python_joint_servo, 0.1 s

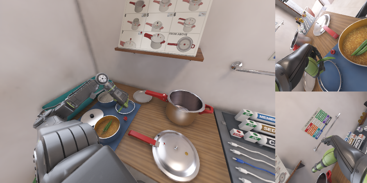R joints 16 27 10 143 32 -54 102, 456 -203 374, 59 79 16, 79 -61 10, 96, tips 15 -12 123, 21 106 124, 4 106 125, -13 107 122, -28 104 102. L joints -25 62 42 112 102 -88 -73, 323 418 102, 22 5 -97, -23 97 0, 0, tips 17 -35 107, 19 -56 108, 7 -44 66, -10 -42 59, -22 -41 53. Torso joints 351. Base. Head 43 38. Camera 83 61 553, 57 54 -61, 69 -73 0
right.servo_j([0.275, 0.467, 0.168, 2.492, 0.562, -0.944, 1.779])
right.gripper.move(0.096)
right.move_thumb(0.015, -0.012, 0.123)
right.move_index(0.021, 0.106, 0.124)
right.move_middle(0.004, 0.106, 0.125)
right.move_ring(-0.013, 0.107, 0.122)
right.move_little(-0.028, 0.104, 0.102)
left.servo_j([-0.437, 1.073, 0.730, 1.962, 1.778, -1.540, -1.275])
left.gripper.move(0.000)
left.move_thumb(0.017, -0.035, 0.107)
left.move_index(0.019, -0.056, 0.108)
left.move_middle(0.007, -0.044, 0.066)
left.move_ring(-0.010, -0.042, 0.059)
left.move_little(-0.022, -0.041, 0.053)
torso.move(0.351)
base.move(0.000, 0.000, 0.000)
head.move(0.758, 0.659)

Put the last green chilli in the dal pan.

right.servo_j([0.269, 0.465, 0.168, 2.492, 0.560, -0.941, 1.777])
left.servo_j([-0.559, 0.948, 0.901, 2.106, 1.786, -1.642, -1.282])
left.move_thumb(0.017, -0.037, 0.106)
left.move_index(0.020, -0.052, 0.106)
left.move_middle(0.007, -0.044, 0.067)
torso.move(0.352)
head.move(0.755, 0.660)
